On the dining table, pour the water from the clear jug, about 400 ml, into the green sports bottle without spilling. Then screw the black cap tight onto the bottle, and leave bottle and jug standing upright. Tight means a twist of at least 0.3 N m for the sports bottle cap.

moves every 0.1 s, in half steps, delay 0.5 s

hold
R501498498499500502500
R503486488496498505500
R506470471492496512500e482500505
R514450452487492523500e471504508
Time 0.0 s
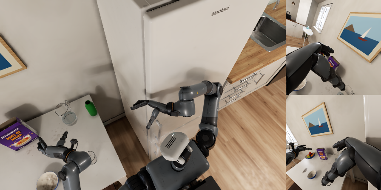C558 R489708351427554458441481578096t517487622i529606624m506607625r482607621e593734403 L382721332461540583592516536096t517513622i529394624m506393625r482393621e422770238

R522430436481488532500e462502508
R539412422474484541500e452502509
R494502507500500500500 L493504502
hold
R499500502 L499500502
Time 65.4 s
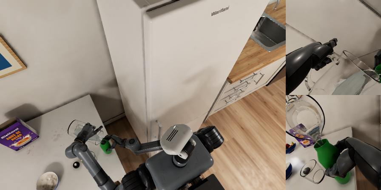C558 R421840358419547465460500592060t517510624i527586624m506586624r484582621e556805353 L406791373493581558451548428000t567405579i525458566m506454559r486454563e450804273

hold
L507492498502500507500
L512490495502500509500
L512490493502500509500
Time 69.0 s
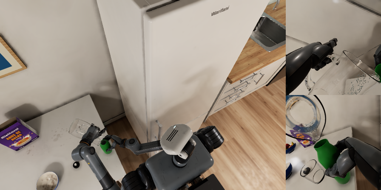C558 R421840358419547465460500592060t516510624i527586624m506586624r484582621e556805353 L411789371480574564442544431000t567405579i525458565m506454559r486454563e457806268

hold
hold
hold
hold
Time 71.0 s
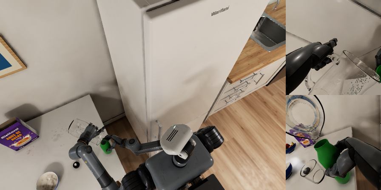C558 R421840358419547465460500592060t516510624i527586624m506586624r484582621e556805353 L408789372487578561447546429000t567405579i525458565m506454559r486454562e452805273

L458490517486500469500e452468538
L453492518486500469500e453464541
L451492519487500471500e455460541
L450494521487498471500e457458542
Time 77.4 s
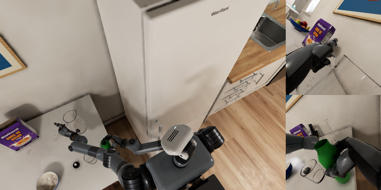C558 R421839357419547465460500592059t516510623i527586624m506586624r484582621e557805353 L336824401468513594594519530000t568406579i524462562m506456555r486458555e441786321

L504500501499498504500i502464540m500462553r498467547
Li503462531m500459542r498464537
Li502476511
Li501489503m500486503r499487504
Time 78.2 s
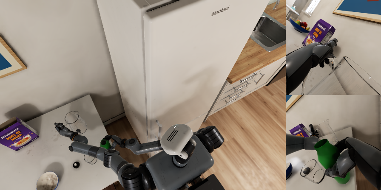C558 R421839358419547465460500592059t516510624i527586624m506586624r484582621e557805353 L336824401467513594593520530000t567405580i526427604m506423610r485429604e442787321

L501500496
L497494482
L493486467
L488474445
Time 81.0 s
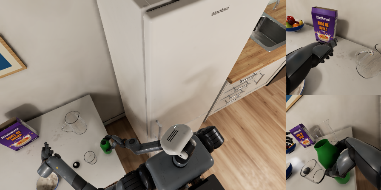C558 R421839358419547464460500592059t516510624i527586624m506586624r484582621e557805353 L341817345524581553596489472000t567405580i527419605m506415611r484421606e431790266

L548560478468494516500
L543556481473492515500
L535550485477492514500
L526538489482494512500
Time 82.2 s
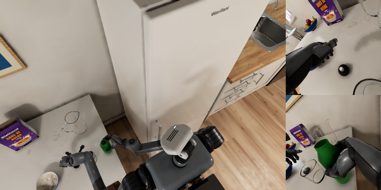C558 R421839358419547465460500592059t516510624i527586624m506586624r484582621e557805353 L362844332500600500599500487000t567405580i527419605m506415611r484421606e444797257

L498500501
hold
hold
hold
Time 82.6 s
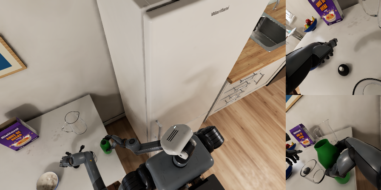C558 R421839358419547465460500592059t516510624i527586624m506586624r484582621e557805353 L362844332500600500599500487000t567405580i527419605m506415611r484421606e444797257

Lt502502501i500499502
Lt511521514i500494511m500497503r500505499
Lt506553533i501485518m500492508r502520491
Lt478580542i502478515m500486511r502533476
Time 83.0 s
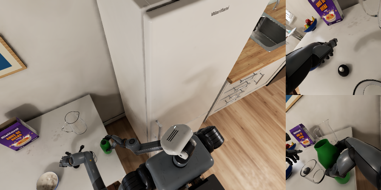C558 R421839358419547465460500592059t516510624i527586624m506586624r484582621e557805353 L362844333500600500599500487000t567405580i527419605m506415611r484421606e444797258

Lt443585528i501483506m500482510r502531467
Lt447558511i501494501r501518473
Lt470530499i500499500m500493502
Lt487512497r500502494
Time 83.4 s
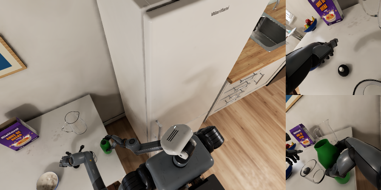C558 R421839358419547465460500592059t516510624i527586624m506586624r484582621e557805353 L362844333500600500599500487000t574417587i527414613m506413613r484424605e444797258

hold
hold
L500508500t498495501i499506501m500506500
L498520499t499489502i499511501m500512500
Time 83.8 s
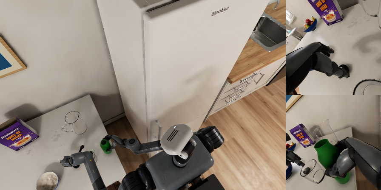C558 R421839358419547465460500592059t516510624i527586624m506586624r484582621e557805353 L362844333500600500599500487095t525506624i529395624m506394624r487459571e444797258

L498532499t499485502i499510500m500512500
L498540501i499508499m500512500
L498540499t500493500i500501499m500505500
L498538499i500504500m500505500
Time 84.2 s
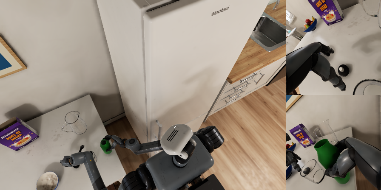C558 R421839358419547465460500592059t516510624i527586624m506586624r484582621e557805353 L362844333500600500599500487096t518513622i529395624m506393624r487460567e444797258

L500534500t500500499i500499500m500501500
L500530500t500498500i499506500m500506500r500500499
L500524500t500499500i500502500m500501500
L502520501t500495500i500502500m500503500
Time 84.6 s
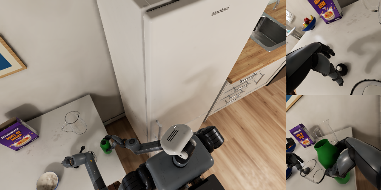C558 R421839358419547465460500592059t516510624i527586624m506586624r484582621e557805353 L361851333500600500599500487072t517498626i528409625m506408624r487460567e445798260

Lt501485499i500506500m500507499r500500497
Lt500501500i500501500m500499500r500500501
Lt500504500i500498500r500500501
L501500498
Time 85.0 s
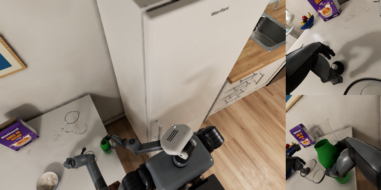C558 R421839358419547465460500592059t516510624i527586624m506586624r484582621e557805353 L361859333500600500599500487067t517496624i527412625m506413625r487460567e445799262

Lt500498499i500503499m500504500
Lt500491500i499510500m500511500
L500500500t500489500i499512500m500512500
L500502500t500489500i499512500m500512500
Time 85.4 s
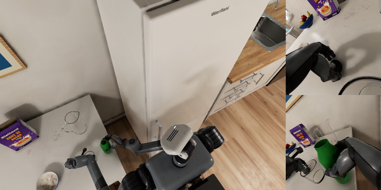C558 R421839358419547465460500592059t516510624i527586624m506586624r484582621e557805353 L361861333500600500599500487058t517490624i527415625m506415624r487460566e446800262

Lt500490500i499511500m500510500
Lt500503500i500502500m500499500
Lt501491498i500503499m500504498r500500499
Lt502478495i499508498m500509497r500500497
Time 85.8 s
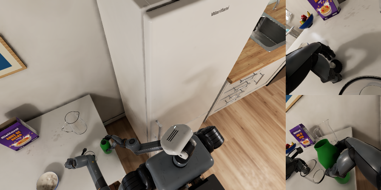C558 R421839358419547465460500592059t516510624i527586624m506586624r484582621e557805353 L361861333500600500599500487052t517488624i527419625m506420625r487460567e446800262

Lt503469492i499513497m500514496
Lt502472493i499514497r500500497
L500498500t502470492i499517496m500516495r500500497
L500486500r500500497
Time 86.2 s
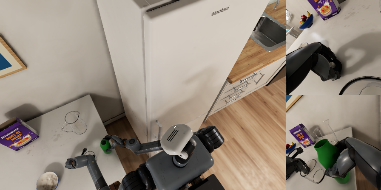C558 R421839358419547465460500592059t516510624i527586624m506586624r484582621e557805353 L361861333500600500599500487042t517485624i526427625m506426625r487460567e446800262

L500470500r500500497
L502452499501500498500
L506438500501500496500i499515496r500499497
L514424502505500489500e487486480
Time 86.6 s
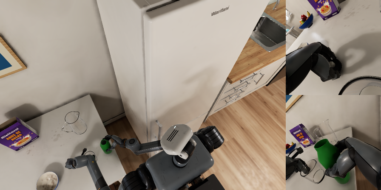C558 R421839358419547465460500592059t516510624i527586624m506586624r484582621e557805353 L361861333500600500599500487038t517481623i526427625m506426624r487460563e446800262

L524416505507502481500t504470491i499514497m500518494e483482481
L531412507507502475500r500499499
L537412510507502469500
L537410515504500464500t504473492m500519493r500499499
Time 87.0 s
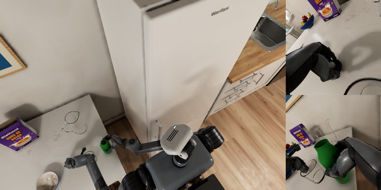C558 R421839358419547464460500592059t516510624i527586624m506586624r484582621e557805353 L361854333501600501599499487038t516482624i526428625m506427624r487460560e445799260

L536412520500498465500t504475493i499513496m500518493r500499499
L531420530490496468500t503476494m500518494
L528428539483492472500t502477494i499512497m500517494
L527444545476486481500t502478494m500516494
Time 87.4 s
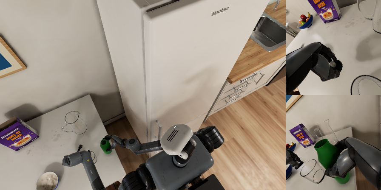C558 R421839357419547465460500592059t516510624i527586624m506586624r484582621e557805353 L367836334515599505598485486033t516478623i526430625m506426625r487458557e441796257

L528460549473482492500i499511497e456468560
L530474548474480503500t502479495e458462538
L534484543476480512500e456450517
L541490539481478517500e450436500
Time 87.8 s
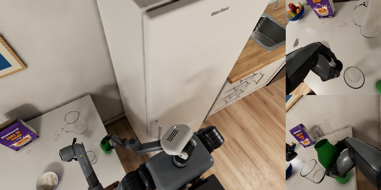C558 R421839357419547465460500592059t516510624i527586624m506586624r484582621e557805353 L375818338538592503592462490034t517479623i526430625m506427625r486457556e433792268

L550492535486478521500e449426496
L560494531491476524500e454424502
L565494529495476526500t502477494e459422511
L572492524499476525500e465424519
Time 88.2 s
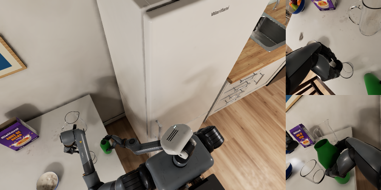C558 R421839358419547465460500592059t516510624i527586624m506586624r484582621e557805353 L382811348541591491591460510034t517479623i526430625m506427625r486457556e424784277

L579490522502476523500e471426529
L582490519506478522500e477430537
L581490516509480521500e482434541
L571490512509484519500e489448539
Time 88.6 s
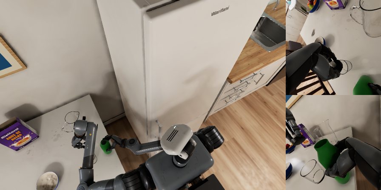C558 R421839357419547465460500592059t516510624i527586624m506586624r484582621e557805353 L392810354527596488593478530034t517479623i526430625m506427625r486457556e413767278

L560490509508486515500e494458536
L548494507506490510500e497468532
L534496505505494505500e499478525
L518498503t502476494i499512497m500517494e501492513
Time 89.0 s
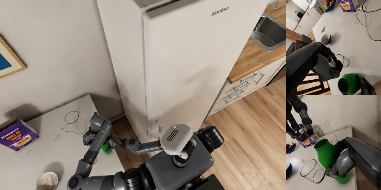C558 R421839357419547465460500592059t516510624i527586624m506586624r484582621e557805353 L408808358511599493589493545034t517479623i526430625m506427625r486457556e408752285

Le499496502
hold
L500498500
hold
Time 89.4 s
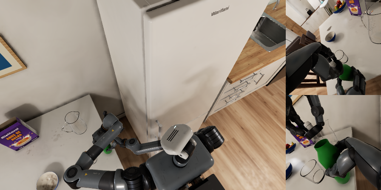C558 R421839358419547465460500592059t516510624i527586624m506586624r484582621e557805353 L420807360500600499585500553034t517479623i526430625m506427625r486457556e408745292

L501500498499500504500
L501504498498502508500e501494511
Rt505534493m500488499 L502508499495504509500t502477494i499511497e501484519
L502508499495506511500e501484519
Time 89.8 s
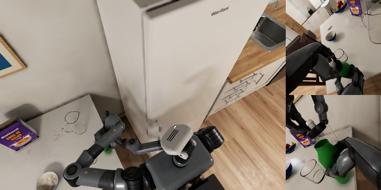C558 R421839358419547465460500592059t516510624i527586624m506586624r484582621e557805353 L421807360500600500584500554034t517479623i526431625m506427625r486457556e408745292

L501508498495506511500e501488517
L501508498495506511500e503490519
L501510498494506513500e502486521
L501510498494506513500e504486524
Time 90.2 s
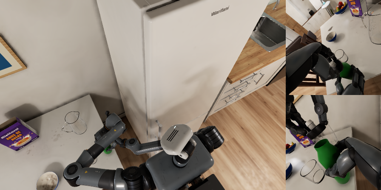C558 R421839358419547465460500592059t516510624i527586624m506586624r484582621e557805353 L421807360497600499585503553034t517479623i526431625m506427625r486457556e408743294

L501506498495504509500e504488522
L501504498496502507500
L501502498
hold
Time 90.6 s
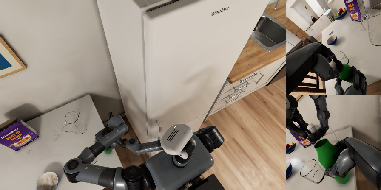C558 R421839358419547465460500592059t517510624i527586624m506586625r484582621e557805353 L420810359488599495586513549034t517479623i526431625m506427625r486457556e408741298

Rt503534493i498479498
hold
L502500501500502500500
hold
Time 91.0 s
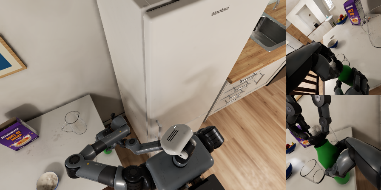C558 R421839358419547465460500592059t517510624i527586624m506586625r484582621e557805353 L420811359481598492586520546034t517479623i526431625m506427625r486457556e409739301

L501502498
L502506499498500499500
L502508501
L502508501e501498504
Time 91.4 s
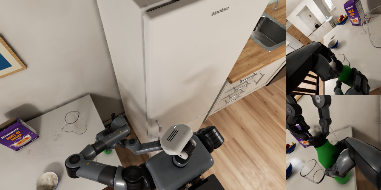C558 R421839358419547465460500592059t517510624i527586624m506586625r484582621e557805353 L420811359481598492586520546034t517479623i526431625m506427625r486457556e409739301

L502508501
L504504501501500498500
L502504501
hold
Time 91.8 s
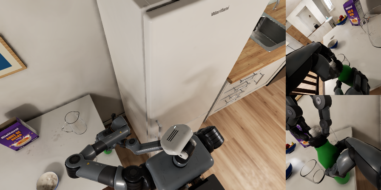C558 R421839357419547465460500592059t517510624i527586625m506586625r484582621e557805353 L420812358481598491587521545034t517479623i526430625m506427625r486457556e409740302

Lt502478495m500518493
Lt501489498i500506499m500509497
Rt502534493m500488498 L502502501t500499500i500499500m500500501
Lt500501500m500499500
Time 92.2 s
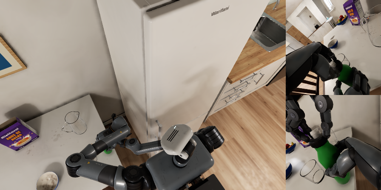C558 R421839358419547465460500592059t517510624i527586625m506586625r484582621e557805353 L420813358481598491587521545034t517479623i526430625m506427625r486457556e409740302

L502502501t500502500i500498500m500498500
Lt500502500i500498500m500498500
Lt500503500i500497500m500497500
Lt500508500i501489500m500492500r500501504
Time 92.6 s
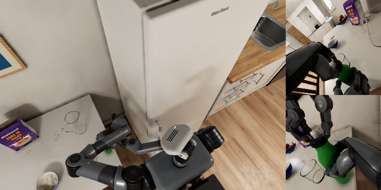C558 R421839358419547465460500592059t517510624i527586625m506586625r484582621e557805353 L420813358481598491587521545034t517480623i526430625m506427625r486457556e409739302

L500500500t500510500i502484499m500488499r500501505
L498500499501498496500t500507500m500491499r500501505
L497502497504498493500i500496500m500497499r500501505
L495504496507496490500i500502500m500501500r500501505
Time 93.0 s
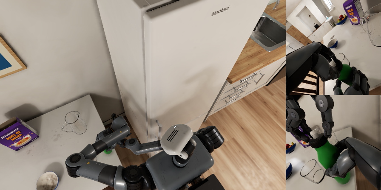C558 R421839357419547464460500592059t516510623i527586625m506586625r484582621e556805353 L420813359482598491587520545039t517481623i526428625m506424625r486457556e409740302

L493504496508494486500m500502500r500501504
L495504496508496486500
L495504496508496488500
Rt504534493i498480498 L497502497505496491500
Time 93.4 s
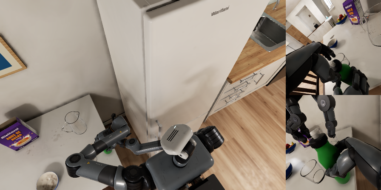C558 R421839358419547464460500592059t516510623i527585625m506586625r484582621e557805353 L420813359484598492587518546061t517490623i527413624m506413625r487459562e409739301

L498502499504498495500
L498500499503500497500
hold
L501500498
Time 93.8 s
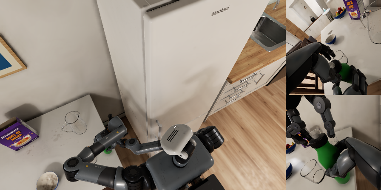C558 R421839357419547464460500592059t516510623i527585625m506586625r484582621e557805353 L419814358494600497587507550059t517491623i527415624m506415625r487460566e407738295

hold
hold
hold
Lt500497500i500504500m500503500
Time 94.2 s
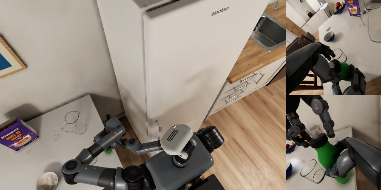C558 R421839358419547464460500592059t516510623i527586625m506586625r484582621e557805353 L418815358498600500586502551059t517491623i527415624m506415625r487460566e407737294

L501500498t500491500i499509500m500508500
Lt500488500i499513500m500512500
Lt500489500i499512500m500512500
Lt501500500i500499500m500499500
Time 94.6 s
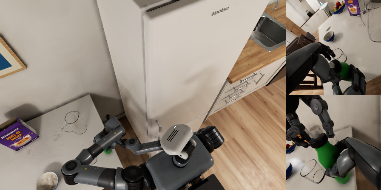C558 R421839358419547465460500592059t516510623i527586625m506586625r484582621e557805353 L418815358498600500586502551059t517491623i527415624m506415625r487460566e407737294

Lt501490499i500501500m500501499r500500499
Lt502478496i500506499m500506497r500500497
Lt502472493i499512498m500512496
Lt502475493r500500497
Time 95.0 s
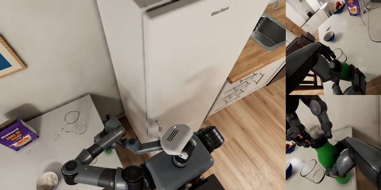C558 R421840358419547465460500592060t516509623i527586625m506586625r484582621e557805353 L418815358498600500586502551042t517483624i526426624m506425625r487460566e407737293

Lt503471492i499517496m500516495r500500497
L501502498
Lr500500497
Rt505534494 L501504498m500515496
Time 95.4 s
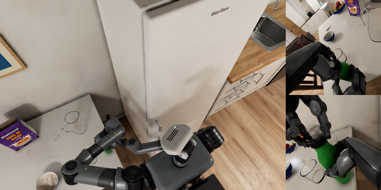C558 R421840357419547465460500592060t516509623i527586625m506586625r484582621e556805353 L418815358498600500586502551039t517481624i526426625m506424624r487460564e407737294

Lr500499497
L501506498
hold
Li499515497r500499499
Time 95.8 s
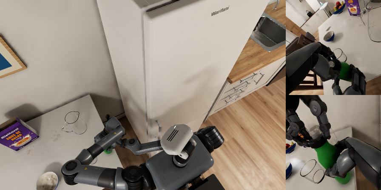C558 R421840358419547465460500592060t516509623i527586625m506586625r484582621e556805353 L419815358498600500586502551038t517481623i526427624m506426624r487460561e407737294

hold
L499506498498502499500
L501506498498520499500
L501506498498542499500
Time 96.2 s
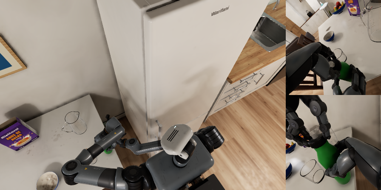C558 R421840358419547465460500592060t517509624i527586625m506586625r484582621e556805353 L419815358498600500586502551038t517481624i526427624m506426624r487459558e407737294

L501506498498568499500e495482457
L499506498498588499500
L499506496498596499500
L499506496498598499500
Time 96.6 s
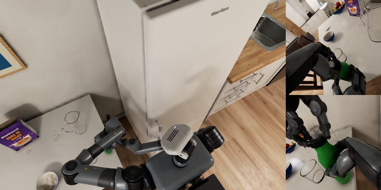C558 R421840358419547465460500592060t517509624i527586625m506585625r484582621e556805353 L418815358498600499587502549038t517481624i526427624m506426624r487458557e407737293

L499506496498600499500
L499506496498600499500
Rt503535493 L499506496498600499500
L499506496498600499500
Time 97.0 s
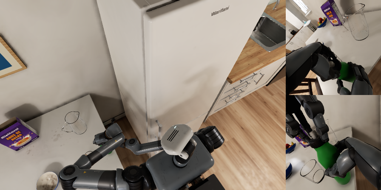C558 R421840357419547465460500592060t517509624i527586625m506585625r484582621e556805353 L419815358498600499600502497038t517481624i526427624m506426624r487458557e407732280

L497506495498590499500
L497506495499580498500
L497506495497570497500
L495506496498558499500
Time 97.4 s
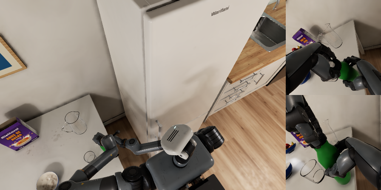C558 R421840357419547465460500592060t517509624i527585625m506585624r484582621e556805353 L419815357498600499573501431038t517481624i526427624m506426624r487458557e411724263

L497506497498548499500
L497506495498546499500
L497506495496546499500
L499506496496546501500t501470492r500499499
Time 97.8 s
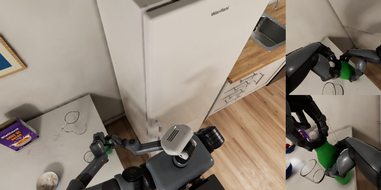C558 R421840357419547465460500592060t517509624i527585625m506585624r484582621e556805353 L419815357498600499517500401038t518481624i526427624m506426624r487458557e414720257

L499506498496548501500e491492533
L499506498496550499500
L499506498496552499500
Rt502535493 L499506498496566499500e484518541
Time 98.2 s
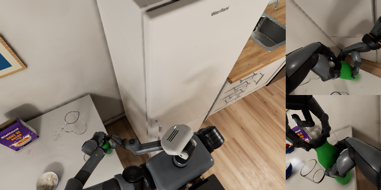C558 R421839357419547465460500592060t517509624i527585625m506585625r484582621e556805353 L419815357498600500480500402038t518481624i526427624m506426624r487458557e413719259

L499504498496586499500
L499504498496596499500
L498504501498600499500
L498504501498600499500
